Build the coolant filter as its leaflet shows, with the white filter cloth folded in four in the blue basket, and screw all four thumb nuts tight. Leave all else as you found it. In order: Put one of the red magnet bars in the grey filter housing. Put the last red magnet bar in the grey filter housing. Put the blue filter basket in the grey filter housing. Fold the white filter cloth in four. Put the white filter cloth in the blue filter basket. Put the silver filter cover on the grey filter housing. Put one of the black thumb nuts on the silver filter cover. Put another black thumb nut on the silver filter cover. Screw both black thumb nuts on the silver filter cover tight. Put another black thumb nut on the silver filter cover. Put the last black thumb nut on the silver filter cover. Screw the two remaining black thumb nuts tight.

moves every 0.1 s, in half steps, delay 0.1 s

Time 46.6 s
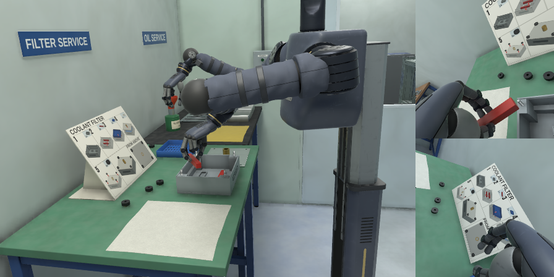C516 R458568630500600500415500447026t515527624i524568626m507567625r490541566l478539560e548553649 L480599536485599493594516529013t516467624i524438625m506438625r490457555l478459551e491538471

L509536593500530502500e532578545
L509546587500532500500e538580540
L510556579502534500500e541580530
L507566567502536502500e545578515
L507574553502536502500e546576505
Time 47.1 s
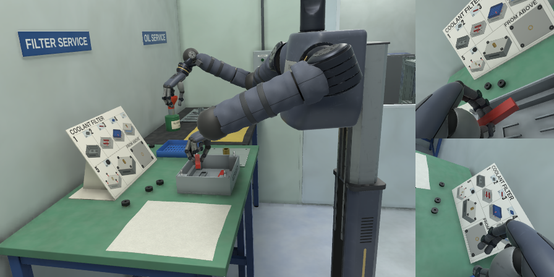C516 R458568630500600500415500447026t515527624i524568626m507567625r490541566l478539560e548553649 L482610561484599497599516501013t516467624i524438625m506438625r490457555l478459551e500559483

L505568531502530502500e539564492
L505552513502522502500e529548487
L502530502e515526487
L500510498502504500500e505510494
hold
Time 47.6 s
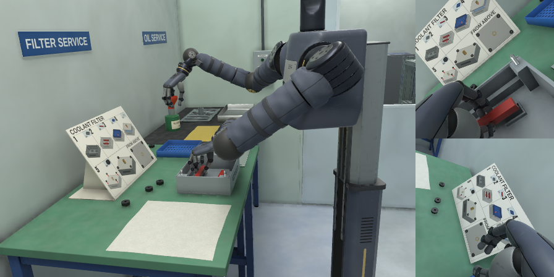C516 R458568630500600500415500447026t515527624i524568626m507567625r490541566l478539560e548553649 L483625569483599501596517479013t516467624i524438625m506438625r490457555l478459551e508573483

hold
L500502500
L500504498502502500500e509514493
L500506498504502498500e513520489
L498508498504502498500e513520487
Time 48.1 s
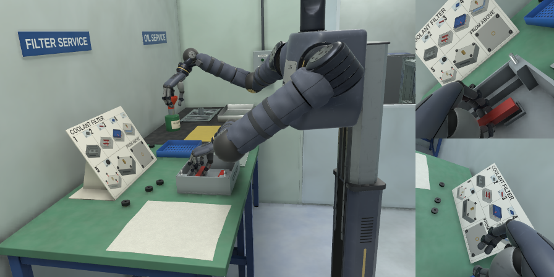C516 R458568630500600500415500447026t515527624i524568626m507567625r490541566l478539560e548553649 L483626569483599502596517478013t516467624i524438625m506438625r490457555l478459551e509574482

L498510498e513518493
L500514498e515518495
L502512500e514518497
L500508500e514514499
Le508508499
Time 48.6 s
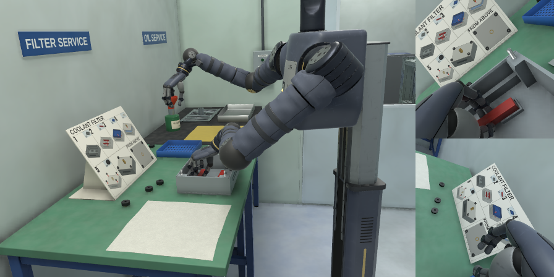C516 R458568630500600500415500447026t515527624i524568626m507567625r490541566l478539560e548553649 L483629569484599504596517477013t516467624i524438625m506438625r490457555l478459551e513579480

L500500498
hold
hold
L500502500t502489496i499506498m499505498
Lt501496499i500502499m500502499
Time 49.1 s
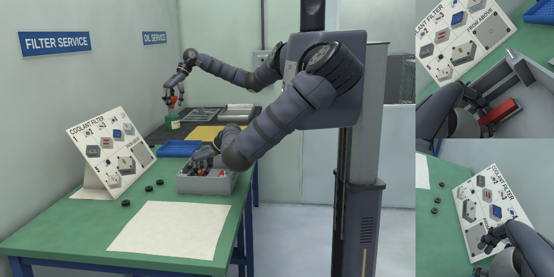C516 R458568630500600500415500447026t515527624i524568626m507567625r490541566l478539560e548553649 L483630569484599504596517477013t516467624i524438625m506438625r490457555l478459551e514580480

Lt500501500i500499500m500499500
Lt500502500i500498500m500498500
Lt500503500i500497500m500497500
Lt500504500i500496500m500496500
Lm500498500r500501501l500500501
Lt500503500r500502504l500500503
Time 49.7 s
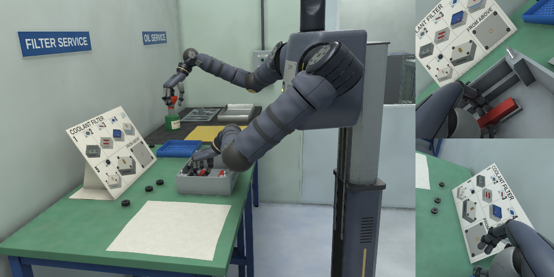C516 R458568630500600500415500447026t515527624i524568626m507567625r490541566l478539560e548553649 L483630569484599504596517477021t516470624i524434625m506434625r490457555l478459551e514580480

Lr500501503
Lr500500503
Lr500500502l500501501
hold
Lr500501501
R500500500t500501500i500499500m500499500 L502496500l501501501
R498504502502492498500 L502486500e504504498
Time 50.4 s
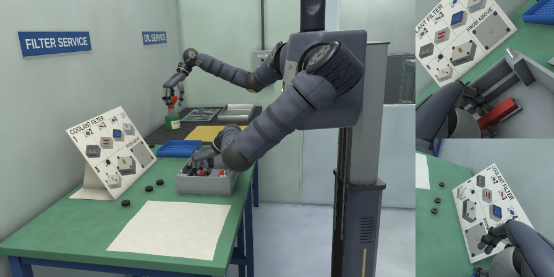C516 R458568630500600500415500447026t515527624i524568626m507567625r490541566l478539560e548553649 L483630569484599504596517477025t515473624i524432625m506433625r490459560l478460554e514580480

R494512503502484496500 L500470498500502500500r500500502l500500502e500502496
R491528509505476492500 L497450488498502498500m500499500l500501502
R486544517507468491500 L495436473498504496500r500501503l501501503
R484560522507464491500 L491440447499506494500r500501503
R483572526509464493500 L488448422499506494500r500500502e472484423
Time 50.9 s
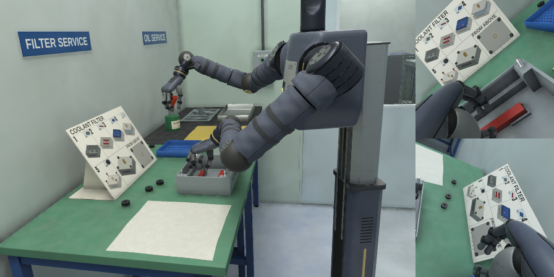C516 R456574632504600504425506434024t515527624i524567626m507566625r490541566l478539560e543554647 L483620567485599504596515475025t515473624i524432625m506433625r490459563l479461557e512579477

R483584528511464493500 L487456408499504494500r500500502l500500501e477482411
R485592529511464493500 L488460404498504496500e483482408
R485598527511464495500 L488464404498504496500e491482407
R485602525511466495500 L488468404498504496500e499484407
R488604521511466495500 L488470404498504496500e511488409
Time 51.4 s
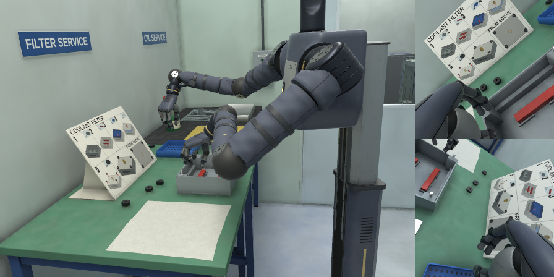C516 R452597640508599514452516414024t515528624i524567626m507566625r490541566l478539560e532558641 L480608544490599503595511471026t515473624i524432625m506432625r490460566l479461559e507575454

R492602515512466497500 L488474402498504496500
R495582508510472499500 L488476402498504496500
R498556502508478499500 L488476402498504496500
R500528500 L488478402496504496500
L488482400497504494500e532458407
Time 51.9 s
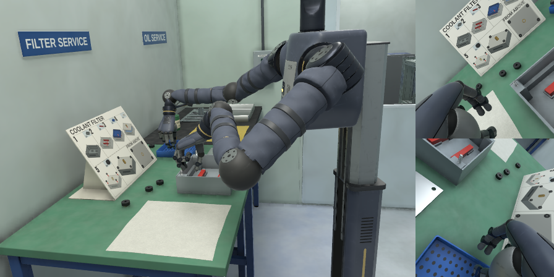C516 R450620644507597524477525406024t515528624i524567626m507566625r490541566l478539560e523561633 L477601518493600503594507467026t515473624i524432625m506432625r490460566l479461559e512570429

L486488400499506494500e540454408
L488494404499506494500e547458412
R500500500 L490506425499506494500e540470438
L493516451499506494500e528480463
L496514478
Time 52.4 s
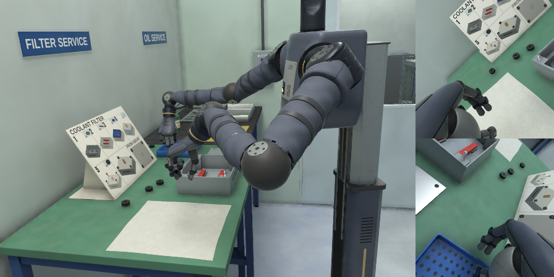C516 R450621644506597525478526406024t515528624i524567626m507566625r490541566l478539560e523562633 L474600492499600501592501462026t515473624i524432625m506432625r490460566l479461559e524559405

hold
L500500500
hold
hold
R500508500
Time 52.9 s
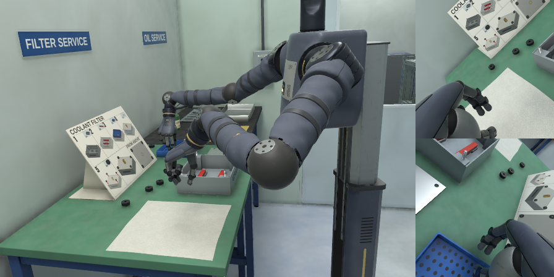C516 R450621644506597525478526406024t515528624i524567626m507566625r490541566l478539560e523562633 L473601490500600501592500461026t515473624i524432625m506432625r490460566l479461559e524559404

R498518500500498500500
R498530500 L500500500
R498536500
R500532498
R500522498502500502500
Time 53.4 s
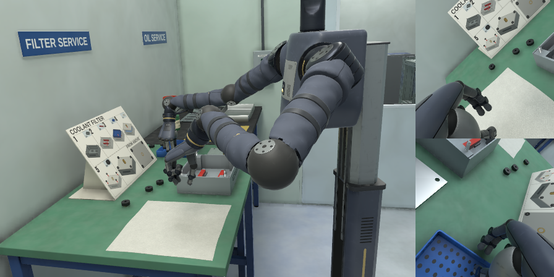C516 R450628644506597525479526406024t515528624i524567626m507566625r490541566l478539560e521563630 L473601490500600501592500461026t515473624i524432625m506432625r490460566l479461559e524559404

R502512500
hold
hold
hold
Rt500504500i500494500m500496500
Ri500493500m500495500
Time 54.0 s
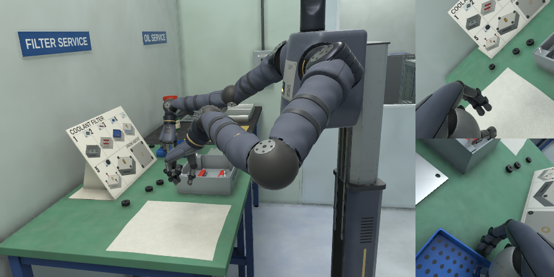C516 R450630644505597526479526406024t515528624i524566626m507566625r490541566l478539560e521564630 L473601490500600501592500461026t515473624i524432625m506432625r490460566l479461559e524559404

Rt500504500i499493499m500495500
Rt500504500i499493499m500495500
Rt500504500i500494500m500495500
Rt500504500m500495500
Rt499504500i500495500m500495500
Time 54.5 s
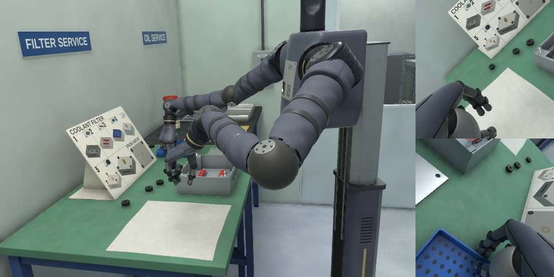C516 R450630644505597526478526406007t516534624i524556626m507558625r490541566l478539560e521564630 L473601490500600501592500461026t515473624i524432625m506432625r490460566l479461559e524559404

Rt499504500i500499500m500495500
R500500500t500505500m500495500
Rt501505498i499495498m500498498
Rt502515494i497489496m499493496r500500498l501500498
Rt503525488i496486494m498488492r500500497
Rt503528487i496485494m498487493l501500497
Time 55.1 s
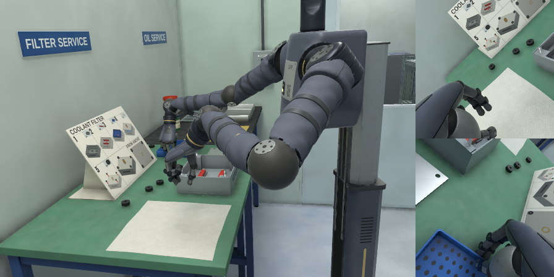C516 R450630644505597526478526406000t515538624i524553625m507553625r490541565l479539559e521564630 L473601490500600501592500461026t515473624i524432625m506432625r490460566l479461559e524559404

Rr500500497
Rr500500497l501500497
Rr500500497
Rr500500497l500500498
R500496500l500500498
